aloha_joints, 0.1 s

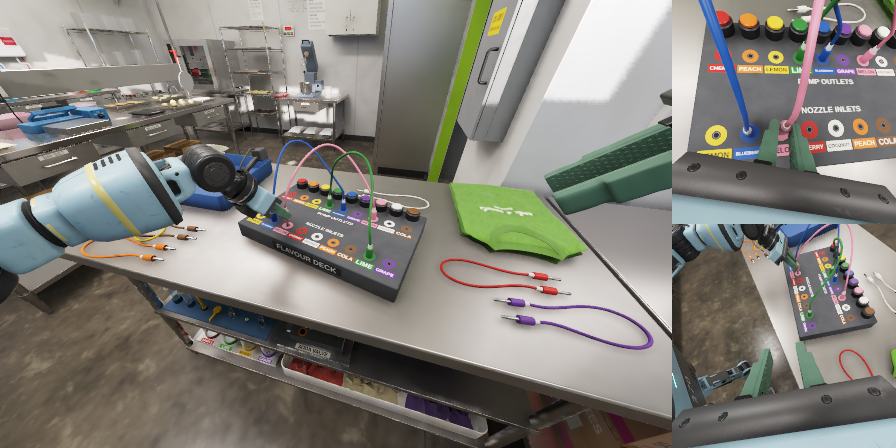R joints 145 70 -70 123 123 -77 2, 394 -210 1191, 33 61 -72, 88 -48 0, 32. L joints 119 36 -85 82 88 -55 2, 685 135 963, 45 -44 -78, -70 -72 0, 14. Torso joints 371. Base. Head 0 37. Camera 214 0 1287, 80 0 -60, 0 -100 0
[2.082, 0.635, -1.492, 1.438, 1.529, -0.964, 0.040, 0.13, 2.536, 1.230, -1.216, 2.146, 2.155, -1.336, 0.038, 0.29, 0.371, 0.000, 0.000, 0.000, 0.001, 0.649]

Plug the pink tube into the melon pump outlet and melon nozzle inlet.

[2.077, 0.635, -1.492, 1.439, 1.526, -0.960, 0.040, 0.00, 2.536, 1.229, -1.216, 2.146, 2.155, -1.336, 0.038, 0.29, 0.371, 0.000, 0.000, 0.000, -0.002, 0.649]
